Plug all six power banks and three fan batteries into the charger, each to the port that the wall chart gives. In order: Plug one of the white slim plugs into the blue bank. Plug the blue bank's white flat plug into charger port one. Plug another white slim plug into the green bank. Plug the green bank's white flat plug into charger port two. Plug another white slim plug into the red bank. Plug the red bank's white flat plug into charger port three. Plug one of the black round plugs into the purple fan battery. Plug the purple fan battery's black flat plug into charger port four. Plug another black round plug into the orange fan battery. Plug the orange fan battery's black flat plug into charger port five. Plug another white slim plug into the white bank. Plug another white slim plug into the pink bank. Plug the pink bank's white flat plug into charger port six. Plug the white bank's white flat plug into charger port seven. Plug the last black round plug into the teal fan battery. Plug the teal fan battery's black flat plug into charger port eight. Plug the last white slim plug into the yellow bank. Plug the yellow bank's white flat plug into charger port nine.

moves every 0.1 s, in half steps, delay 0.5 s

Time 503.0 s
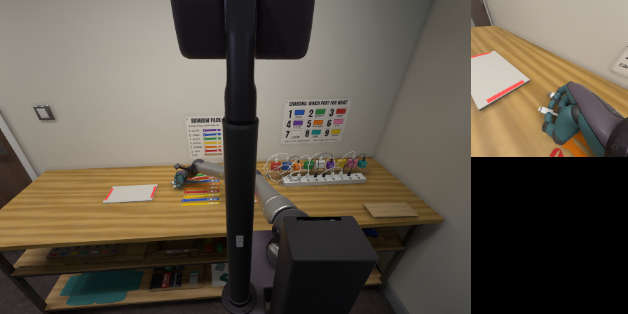C532 R415704499457587476451500587001t517534606i518558608m507544564r490541557l479541552e520642434

R568344519506518502500
R584324523508528501500t501510495i502491495
R594318525510536501500t501512493i502489494
R588312519512546499500t501513492i502487492
R573306514514552499500t502515491i503486491
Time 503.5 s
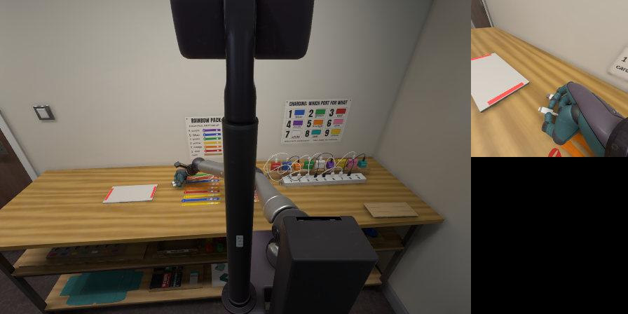C532 R416700500456587476452500588002t517534606i518558608m507545563r490543556l478542551e523640435

R546298504516554499500t502517490i501484490e513340463
R522294496518556499500t503518489i499483488e480356455
R495290484518554497500i503482488e450374450
R476290470516552497500
